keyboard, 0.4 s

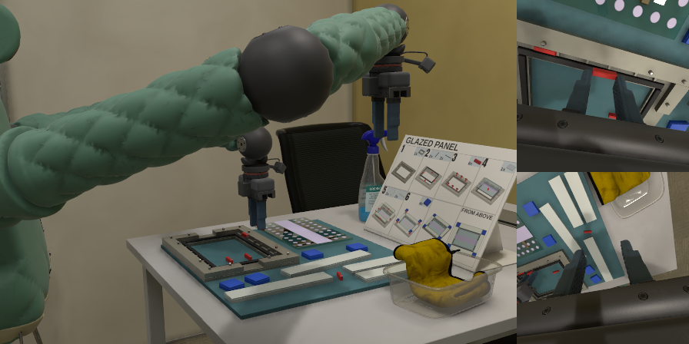R 251 141 1175, 1 100 0, 29 0 -96, 46. L -13 397 1454, 1 100 1, 48 0 -88, 29. Camera 476, -1 18 98, 100 3 0

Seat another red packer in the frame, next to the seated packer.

R> d1 f1 w1 L> a7 f22 w2 e2 x6
